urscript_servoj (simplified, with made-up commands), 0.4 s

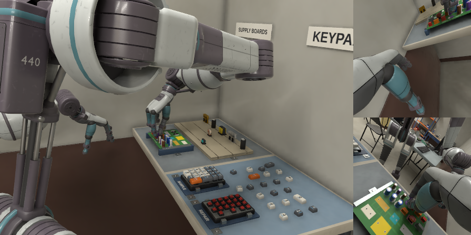R joints 94 15 -101 83 121 -81 -103, 541 103 63, -5 1 -100, -96 26 5, 0, tips 21 45 153, 24 71 155, 9 56 78. L joints -14 37 6 135 20 -65 22, 425 339 -13, 5 2 -100, -100 2 -5, 119, tips 21 14 152, 30 -130 154, 6 -130 154. Torso joints 533. Base. Camera -410 -621 528, 79 52 -32, 56 -83 2
right: servoj([1.6391, 0.2553, -1.7711, 1.4497, 2.1183, -1.4160, -1.7959])
right: rq_move(255)
right: set_thumb([0.021, 0.045, 0.153])
right: set_index([0.024, 0.071, 0.155])
right: set_middle([0.009, 0.056, 0.078])
left: servoj([-0.2378, 0.6373, 0.1055, 2.3517, 0.3569, -1.1266, 0.3822])
left: rq_move(0)
left: set_thumb([0.021, 0.014, 0.152])
left: set_index([0.030, -0.130, 0.154])
left: set_middle([0.006, -0.130, 0.154])
set_torso([0.533])
set_base([0.000, 0.000, 0.0000])

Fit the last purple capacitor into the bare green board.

right: servoj([1.6318, 0.2565, -1.7708, 1.4414, 2.1142, -1.4101, -1.7949])
right: set_thumb([0.022, 0.055, 0.150])
right: set_index([0.026, 0.061, 0.152])
